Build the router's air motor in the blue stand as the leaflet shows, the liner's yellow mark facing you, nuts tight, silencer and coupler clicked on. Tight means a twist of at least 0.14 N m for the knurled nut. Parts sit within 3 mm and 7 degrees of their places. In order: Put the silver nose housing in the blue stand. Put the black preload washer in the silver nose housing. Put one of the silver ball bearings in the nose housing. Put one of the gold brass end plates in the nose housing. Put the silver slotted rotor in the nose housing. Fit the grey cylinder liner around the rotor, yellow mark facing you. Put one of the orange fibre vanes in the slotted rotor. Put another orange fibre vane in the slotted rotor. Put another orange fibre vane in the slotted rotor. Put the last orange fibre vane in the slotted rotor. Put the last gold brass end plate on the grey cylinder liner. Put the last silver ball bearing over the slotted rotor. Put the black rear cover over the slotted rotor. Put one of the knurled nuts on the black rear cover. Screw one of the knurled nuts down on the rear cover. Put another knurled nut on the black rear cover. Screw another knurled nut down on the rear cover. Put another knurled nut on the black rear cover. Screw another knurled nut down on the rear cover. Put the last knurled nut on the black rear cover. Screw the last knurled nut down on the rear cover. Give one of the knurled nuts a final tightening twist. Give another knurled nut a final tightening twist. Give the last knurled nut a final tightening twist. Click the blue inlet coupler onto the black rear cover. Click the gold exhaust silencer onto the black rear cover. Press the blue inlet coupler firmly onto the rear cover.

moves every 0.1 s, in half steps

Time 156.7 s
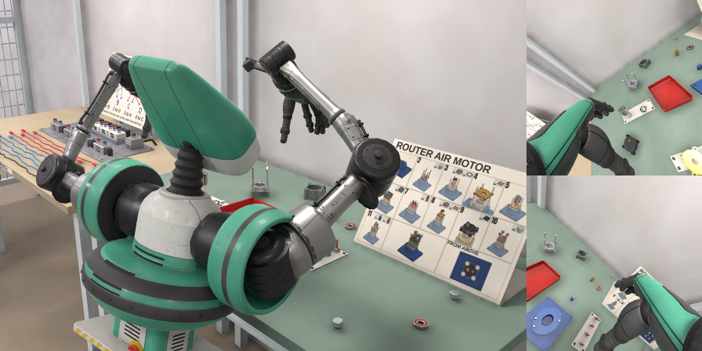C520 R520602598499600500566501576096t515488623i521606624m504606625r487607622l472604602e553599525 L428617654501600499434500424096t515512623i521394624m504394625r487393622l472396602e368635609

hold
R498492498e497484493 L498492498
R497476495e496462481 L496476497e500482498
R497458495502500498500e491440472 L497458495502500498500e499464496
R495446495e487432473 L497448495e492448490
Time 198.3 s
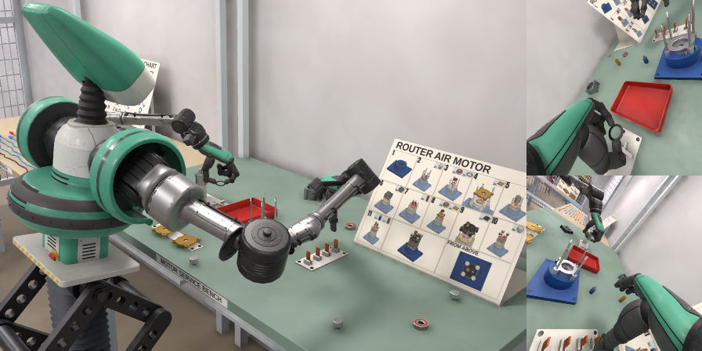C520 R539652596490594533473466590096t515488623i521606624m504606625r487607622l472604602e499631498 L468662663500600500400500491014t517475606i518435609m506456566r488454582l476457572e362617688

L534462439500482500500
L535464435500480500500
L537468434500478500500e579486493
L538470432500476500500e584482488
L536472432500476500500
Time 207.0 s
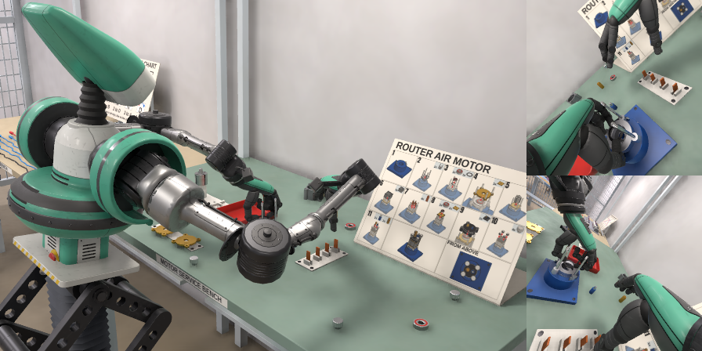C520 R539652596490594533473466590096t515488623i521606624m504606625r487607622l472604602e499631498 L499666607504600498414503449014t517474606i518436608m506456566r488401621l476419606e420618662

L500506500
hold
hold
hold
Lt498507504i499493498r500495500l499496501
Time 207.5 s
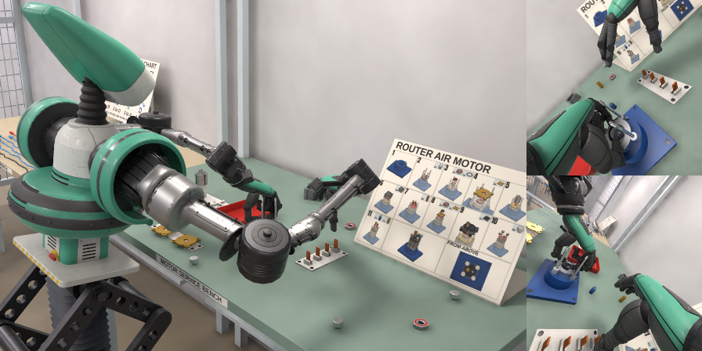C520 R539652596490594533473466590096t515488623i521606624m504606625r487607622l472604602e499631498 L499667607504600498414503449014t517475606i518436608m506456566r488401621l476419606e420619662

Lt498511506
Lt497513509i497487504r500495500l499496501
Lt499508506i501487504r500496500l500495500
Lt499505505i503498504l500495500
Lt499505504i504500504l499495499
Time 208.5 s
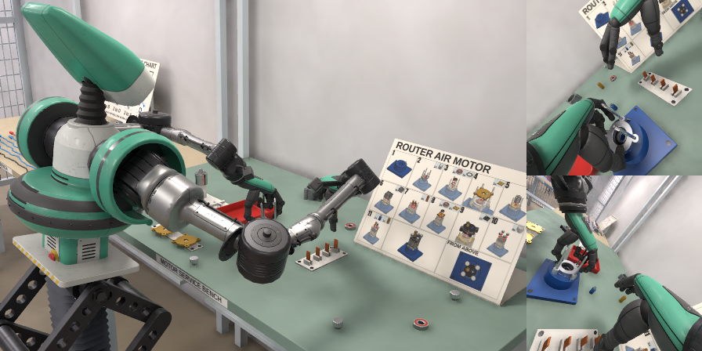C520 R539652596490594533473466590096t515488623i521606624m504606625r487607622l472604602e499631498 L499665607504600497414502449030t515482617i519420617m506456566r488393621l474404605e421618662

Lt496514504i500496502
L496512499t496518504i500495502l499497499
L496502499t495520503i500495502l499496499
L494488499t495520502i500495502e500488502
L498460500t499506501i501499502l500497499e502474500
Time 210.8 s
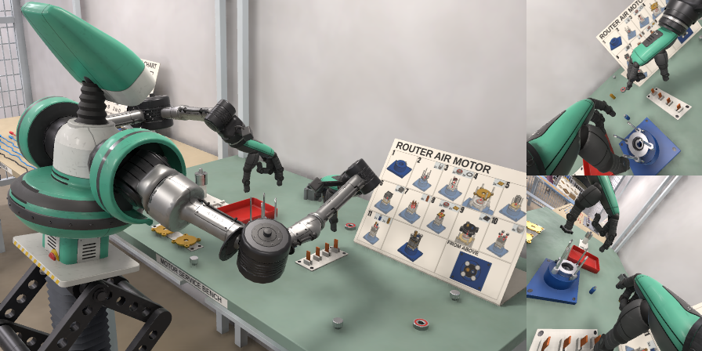C520 R539652596490594533473466590074t515488623i516605624m505549593r489545595l477553600e499631498 L499640607504600498414503449053t512499624i521407625m506456566r488393621l472396602e422606662

Rr501495472
Rm501499494l501500484
Rl501500498
R503496494t500505501i500495501r500500499l500500497 L498494508500504498500
R510490482498504500500t500511501i500489501r500500499 L495486526503512496500
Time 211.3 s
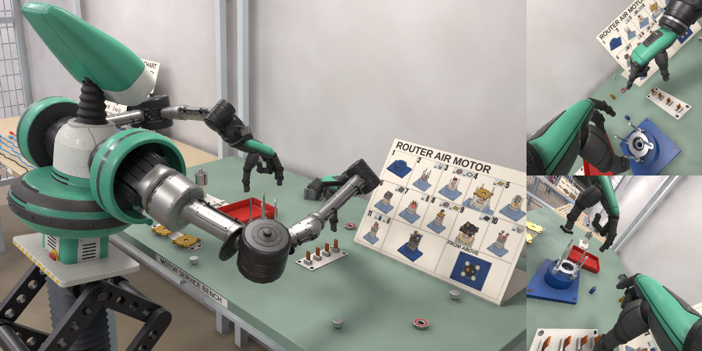C520 R540652595490594533473466590070t515489623i516604624m507544574r490540567l479538562e499631498 L499640608505600498413503450053t512499624i521407625m506456566r488393621l472396602e421606662

R517488467496508499500t500512501i500489501 L491488549505526493500
R524492452496510499500t500511500i500488496 L486498573507542487500
R532498439494512499500t500510494i500487487 L483512586507554483500
R538504430492516498500t500512487i500486483 L483522590506560481500
R541508422490522498500t501511483i501489487 L483528586504564478500e378536560
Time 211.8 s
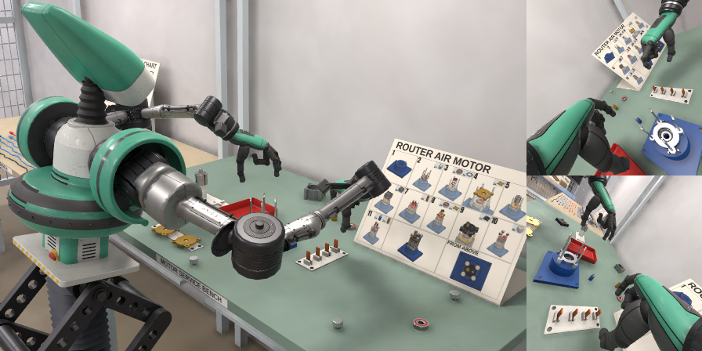C520 R548651581495595529483470594039t516509619i516581614m507544574r490540566l478539559e496624490 L496641627517599499402517489053t512499624i521407625m506456566r488393621l472396602e399612680

R543512417490524498500t500509487i500497494 L482534584502564478500
R541512416490526500500t500505493i500498498 L483536578499556482500
R542514419488526500500t499502498e481388480 L487534567497542485500
R544514419486528499500t500506499i501493499m500500498r500501498l501501498 L492532551496530487500
R547516417487530502500t500502500i500499500m499500500r500500499l501500500 L496532534498520491500
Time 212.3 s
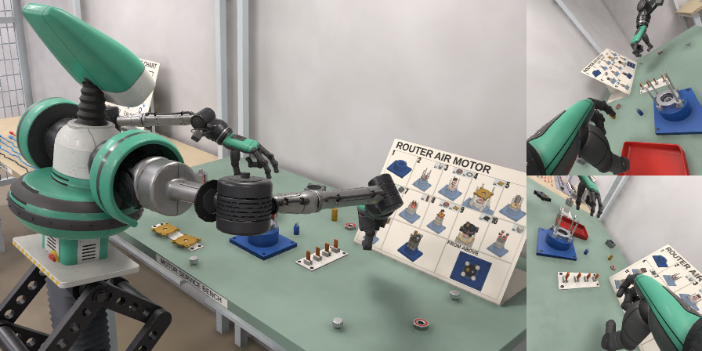C520 R560655558502598520507480598026t516518606i516575607m507544574r490540566l478539559e491599482 L492650645530595488411533533053t512499624i521407625m506456566r488393621l472396602e377620687

R547516417487530502500t501500500 L499520516499510496500
R543520417487528502500m500500501r500500501 L499510504500504500500
R543520417487528502500 L500502500
R544520419487526504500
R543522423489524504500
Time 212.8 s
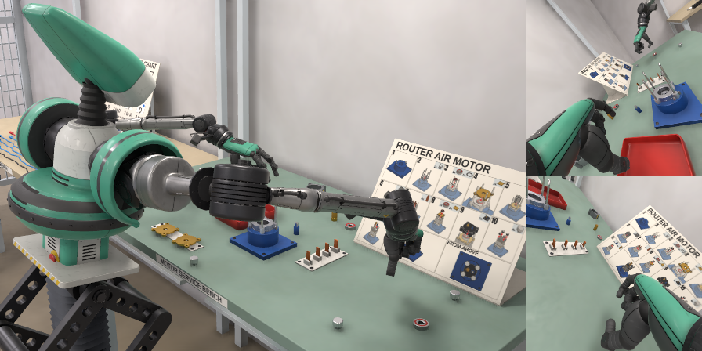C520 R572660535503600508533491594026t517518606i516575607m506544574r490540566l479539559e489595481 L492652647531594487414534537053t512499624i521407625m506456566r488393621l472396602e376622687

R543524427489522502500
R540524432491518502500
R534522441493514503500
R528524452494512501500
R521526463496508501500
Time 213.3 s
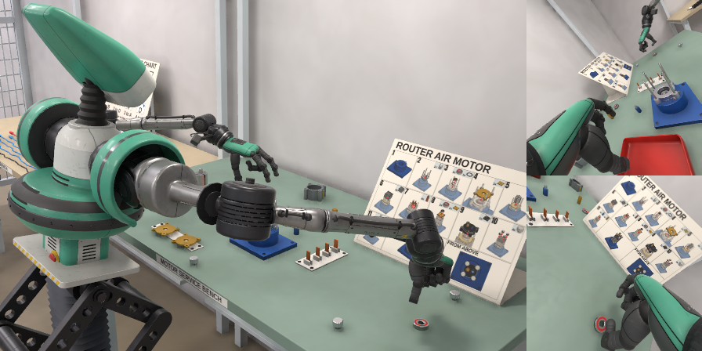C520 R582667517500600501548499588026t517518606i516575607m506544574r490540566l479539559e492604482 L493653647531594487414534537053t512499624i521407625m506456566r488393621l472396602e376622687

R512526478498504500500
R504526491498502500500
R500518498
hold
hold
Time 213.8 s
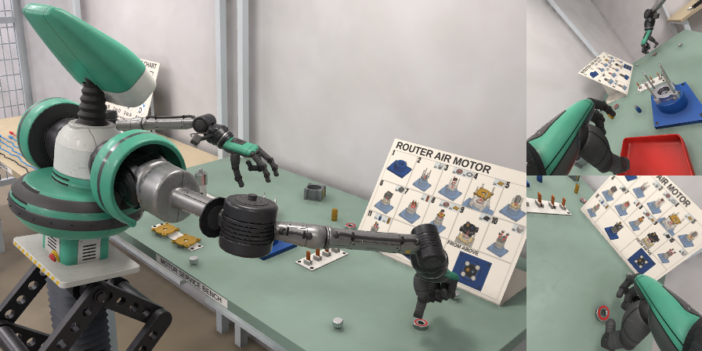C520 R584672514500600500550500586026t517518606i516575607m506544574r490540566l479539559e492611483 L493653647531594487414534537053t512499624i521407625m506456566r488393621l472396602e376622687

hold
hold
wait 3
R498512498
R496524497
R496530497
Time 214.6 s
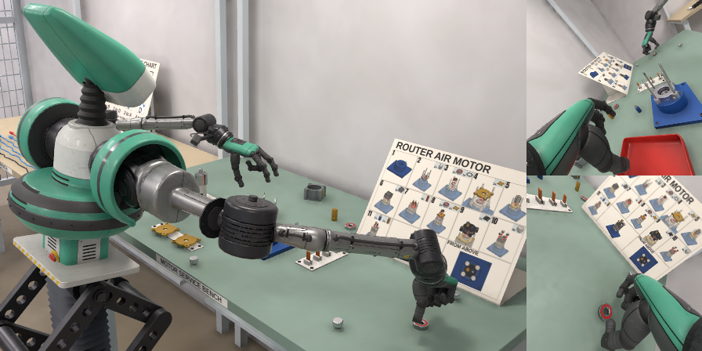C520 R583676513500600500550500586026t517518606i516575607m506544574r490540566l479539559e492611483 L493653647531594487414534537053t512499624i521407625m506456566r488393621l472396602e376622687

R498530498
R500526500
R500518502
R500508500
hold
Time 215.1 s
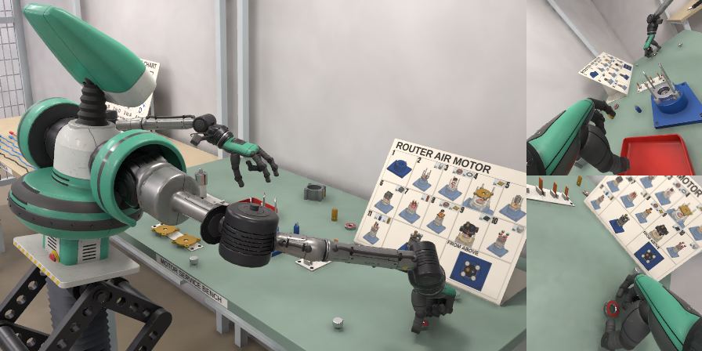C520 R583681513500600500550500586026t517518606i516575607m506544574r490540566l479539559e493615483 L493653647531594487414534537053t512499624i521407625m506456566r488393621l472396602e376622687

R500500500
hold
hold
Rt500503500i500498500
Rt501508500i501492501
Rt501511500i501489501
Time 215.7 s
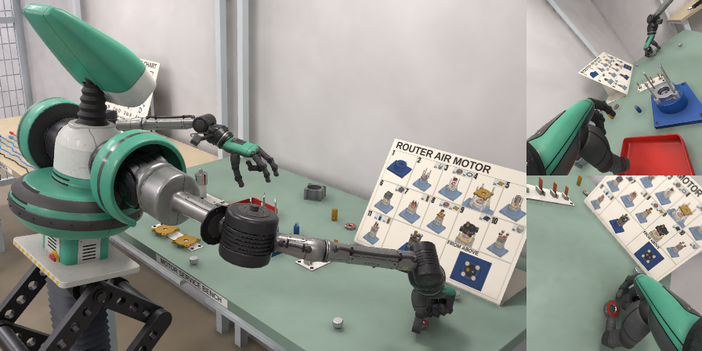C520 R583681513500600500550500586019t517523607i517570608m506544574r490540566l479539559e493616483 L493653647531594487414534537053t512499624i521407625m506456566r488393621l472396602e376622687

Rt500501500i500499500
Rt500501499i501499498m500500498r500500498l500501499
Rt500504498i501496497m500500497r500500497l500500497
Rt500506498i501494498m500500497l501500497
Rt500500501i499500501m500500502r500500502l500500502
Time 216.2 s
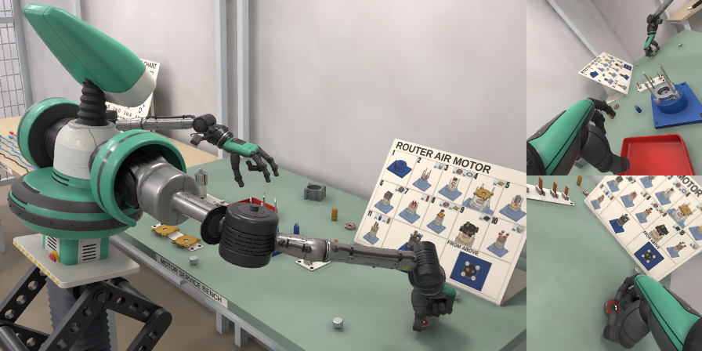C520 R583681513500600500550500586010t517529605i518564606m506544571r490540563l479539557e493616483 L493653647531594487414534537053t512499624i521407625m506456566r488393621l472396602e376622687

Rt500501501i499501502l500500503
Rt500499501i500500501m500500502r500500502l500500502
Rt501503499i501496499m500500497r500500497l500500498
Rt501505498i501494498r500500497l501500497
Rt501506498i501494498m500500497r500500497
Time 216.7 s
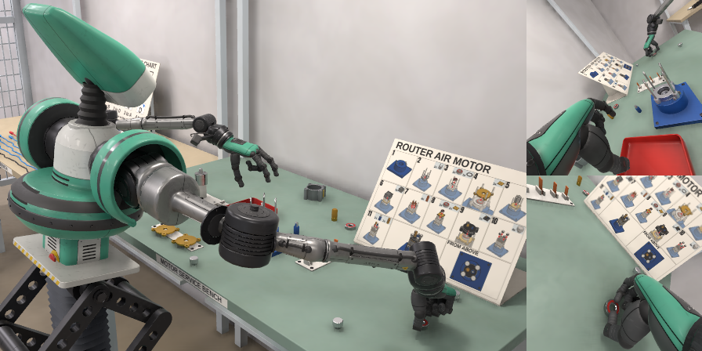C520 R583681513500600500550500586006t518532605i518561606m506544571r490540563l479539557e493616483 L493653647531594487414534537053t512499624i521407625m506456566r488393621l472396602e376622687

Rm500500497r500500497l501501497
Rt499498502i499503502m500499503r500500502l500500502
R500492500r500500502l500500502
R500484500m500500505r500501503l500500502
R500482500t500498501m500501502r500500502l500500502
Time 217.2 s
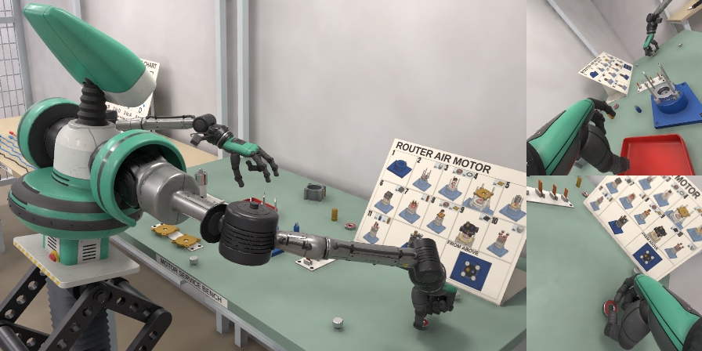C520 R583679513500600500550500586007t517531606i518563607m506543574r490540565l479539558e493615483 L493653647531594487414534537053t512499624i521407625m506456566r488393621l472396602e376622687

R498482500
R498482500
R500482500
R500482500
R500482500
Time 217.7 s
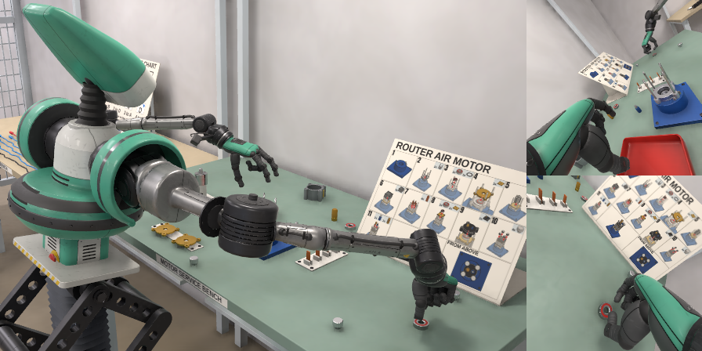C520 R583674513500600500550500586008t517530607i518563607m506544574r490540566l479539560e492611483 L493653647531594487414534537053t512499624i521407625m506456566r488393621l472396602e376622687

hold
hold
hold
R500494500t500494501i499506500
R500490500t499489500i499511500
R500486500t499489500i499511500
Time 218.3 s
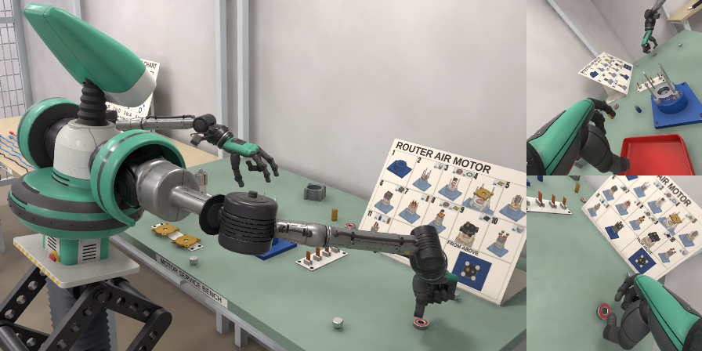C520 R583673513500600500550500586016t517525607i517569608m506544574r490540566l479539560e492609483 L493653647531594487414534537053t512499624i521407625m506456566r488393621l472396602e376622687

R498484500t499493500
R498484502t500497499
R500488502
R500496500
R500506500
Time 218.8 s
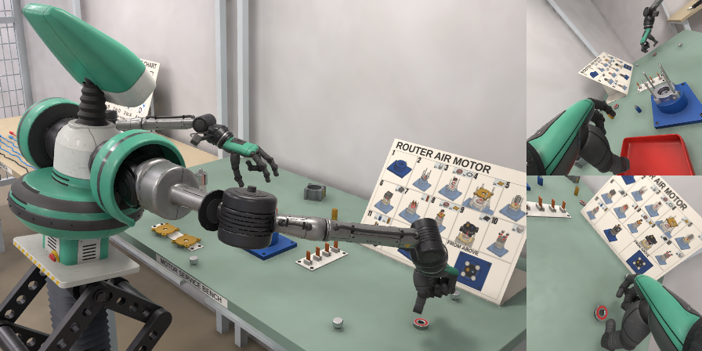C520 R583670514500600500550500586026t517518606i517576608m506544574r490540566l479539560e492607482 L493653647531594487414534537053t512499624i521407625m506456566r488393621l472396602e376622687

R500508500
R500508500
R500508500
R500506500
hold
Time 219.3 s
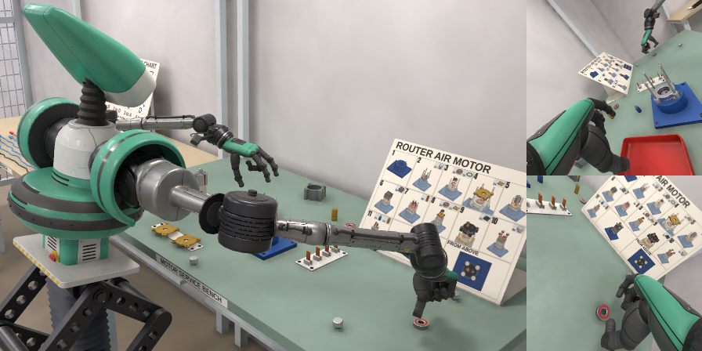C520 R583672514500600500550500586026t517518606i517576608m506544574r490540566l479539560e492609483 L493653647531594487414534537053t512499624i521407625m506456566r488393621l472396602e376622687

hold
R498500500
hold
hold
hold
hold
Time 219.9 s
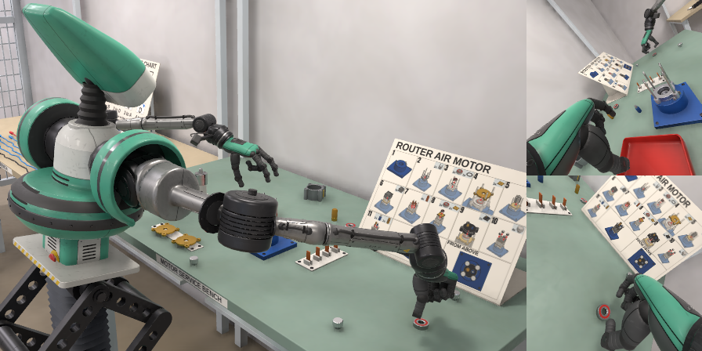C520 R583672514500600500550500586026t517518606i517576608m506544574r490540566l479539560e492609483 L493653647531594487414534537053t512499624i521407625m506456566r488393621l472396602e376622687

R500512500
R502524502
R502530500
R500528500
R500524500
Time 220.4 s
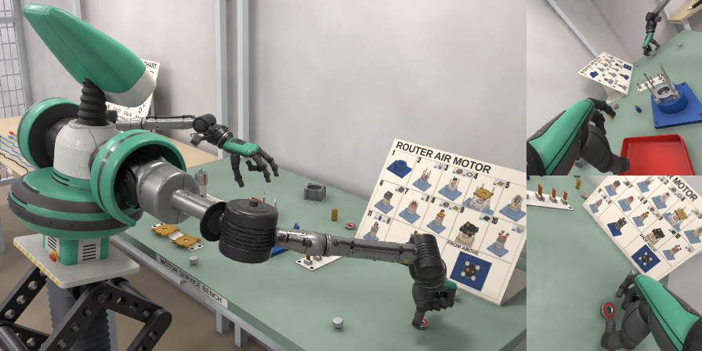C520 R583678514500600500550500586026t517518606i517576608m506544574r490540566l479539560e493614483 L493653647531594487414534537053t512499624i521407625m506456566r488393621l472396602e376622687

R500520500
hold
hold
hold
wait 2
Rt500502500i500497500
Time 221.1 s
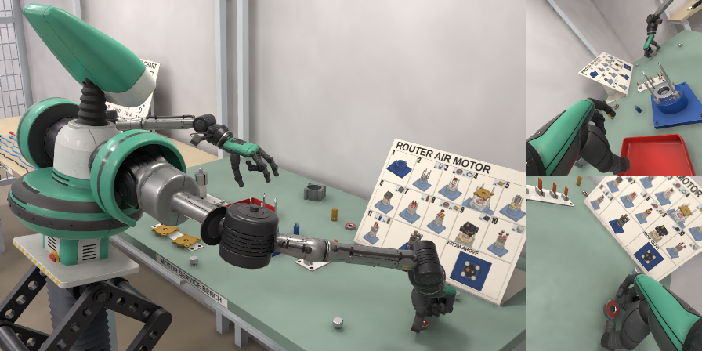C520 R583681514500600500550500586026t517518606i517575608m506544574r490540566l479539560e493616483 L493653647531594487414534537053t512499624i521407625m506456566r488393621l472396602e376622687

Rt501508500i501492500
Rt501511500i501489500
Rt501510500i501495500
Ri500495500
Rt499495500m500500499
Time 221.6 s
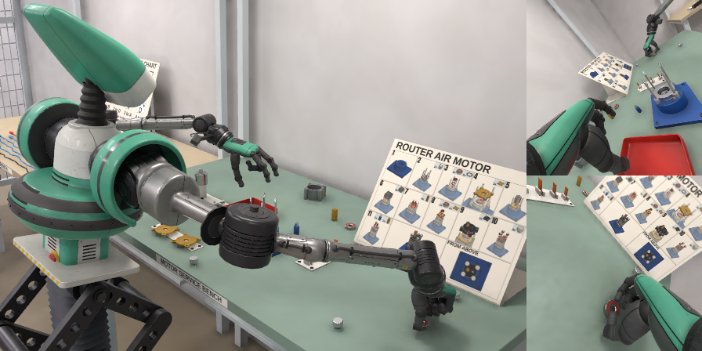C520 R583681514500600500550500586009t518530606i517565608m506544574r490540566l479539560e493616483 L493653647531594487414534537053t512499624i521407625m506456566r488393621l472396602e376622687

Rt499494500i500498500m499500500
Rt500499500i500501500
Ri500501500
Rt501504500
Rt500501500i500498500m501500500
Rt500502499i501495499m501500498r500500498l500500499
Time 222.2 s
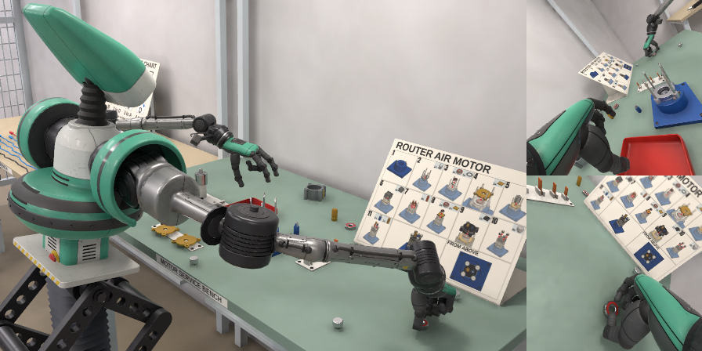C520 R583681514500600500550500586011t518528606i518565608m506544574r490540566l479539560e493616483 L493653647531594487414534537053t512499624i521407625m506456566r488393621l472396602e376622687

Rt500500499i500499500m501500500r499500500l501500500
Rt500503499i500498499m500500499r500500499l500500499
Rt500501501i499502501m500500501r500500501l500500501
R500492500t500501501i500501500
R500486500
R498482500
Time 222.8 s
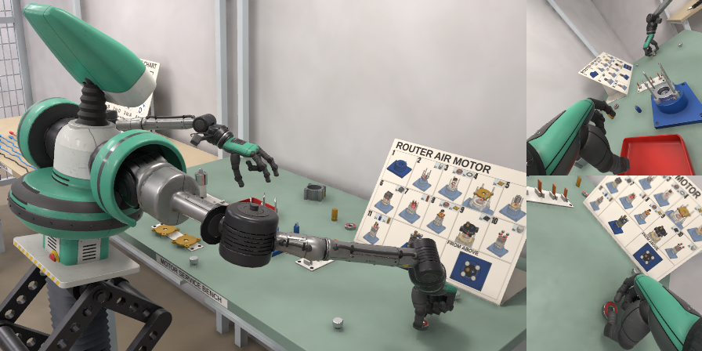C520 R583679514500600500550500586008t517530606i518564608m507544574r490540566l479539560e493615483 L493653647531594487414534537053t512499624i521407625m506456566r488393621l472396602e376622687

R498482500
R500482500
R500482500
R500482500
R498484500
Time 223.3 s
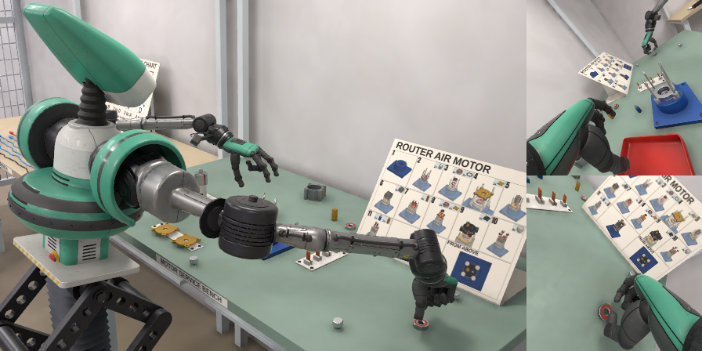C520 R583675514500600500550500586008t517530606i518564607m507544574r490540566l479539560e492611483 L493653647531594487414534537053t512499624i521407625m506456566r488393621l472396602e376622687

R498490500
hold
hold
R500502500t500497500i499503500
R500506500t499491500i499508500
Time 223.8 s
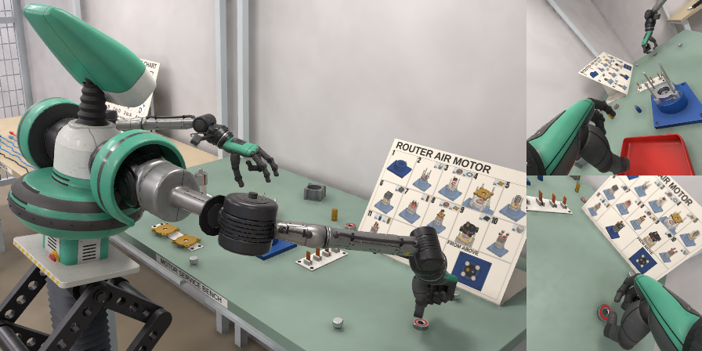C520 R583674514500600500550500586010t517529606i518565607m507544574r490540566l479539560e492610483 L493653647531594487414534537053t512499624i521407625m506456566r488393621l472396602e376622687

R500508500t499489501i498511500
R498506500t499490501
R498506498t499495500
R498508498
R500508500
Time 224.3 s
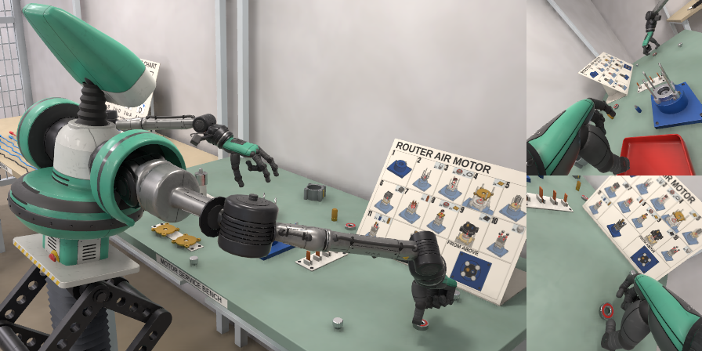C520 R583676513500600500550500587026t516518607i516575608m507544574r490540566l479539560e492611483 L493653647531594487414534537053t512499624i521407625m506456566r488393621l472396602e376622687

R500508500
R498506500
R498508498
R500514500
R500520500
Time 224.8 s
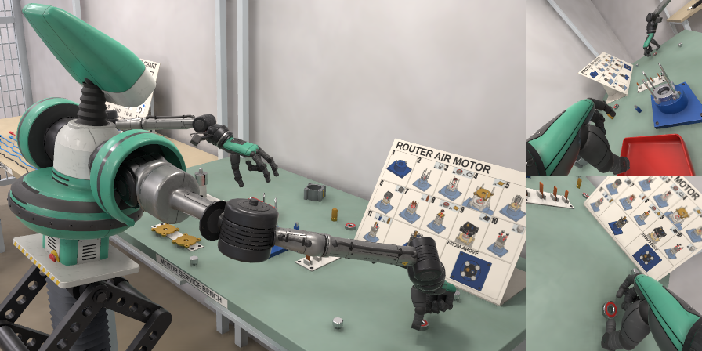C520 R583679513500600500550500586026t516518607i516575608m507544574r490540566l479539560e492613483 L493652647531594487414534537053t512499624i521407625m506456566r488393621l472396602e376622687

R500522500
R500520500
hold
hold
R500498500
hold
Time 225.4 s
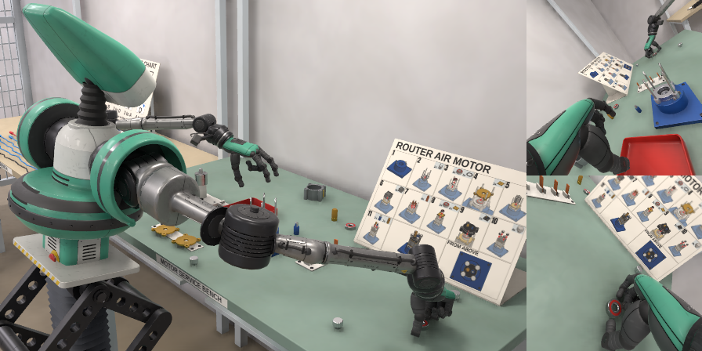C520 R583683513500600500550500586026t516518607i516575608m507544574r490540566l479539560e493616483 L493653647531594487414534537053t512499624i521407625m506456566r488393621l472396602e376622687

hold
R500504500
R500508500
hold
hold
R498498500t501503500i500498501
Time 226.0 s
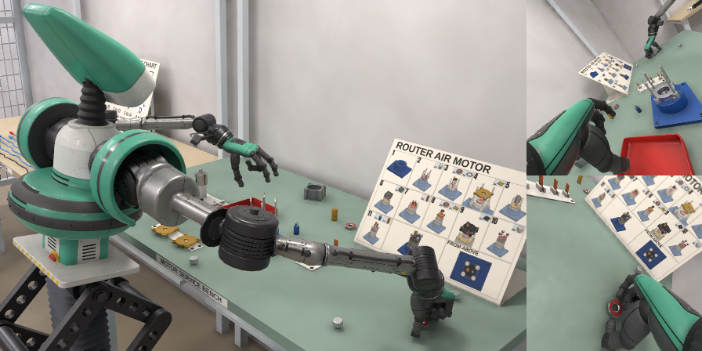C520 R583683513500600500550500586026t516518607i516575607m507544574r490540566l479539560e493617484 L492652647531594487414534537053t512499624i521407625m506456566r488393621l472396602e376622687

R498492500t501508500i501492501
R500492500t501509500i501493501
R500494500t500502499i500498499m500500499r500500499l500500499
Rt500503498i500498498m500500497r500500497l501500497
Rt500503498i500496497
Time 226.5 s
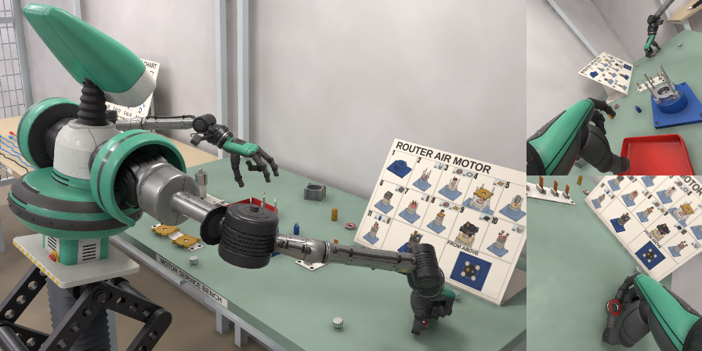C520 R583682513500600500550500586017t517525606i517569607m507544573r490540565l479539559e493616483 L493653647531594487414534537053t512499624i521407625m506456566r488393621l472396602e376622687

Rt501505499m500500497r500500497
Rt500503500i500497500m500500497r500500497l501500497
Rm500500497
Rt501504499i501496499m500500497r500500497
Ri501495499m500500497r500501498l500501498
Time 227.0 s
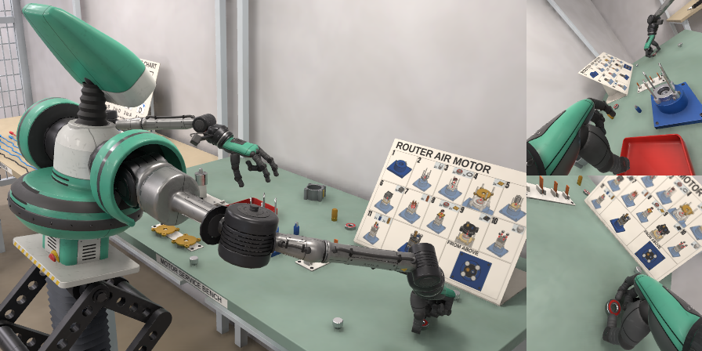C520 R583682513500600500550500586015t517526606i517568607m507544568r490540561l479539555e493616483 L492652647531594487414534537053t512499624i521407625m506456566r488393621l472396602e376622687

Rt501505499m500500497
R500494500
R498488500t500506498i500494498m500501498r499501498l500501499
R500482500
R500482500
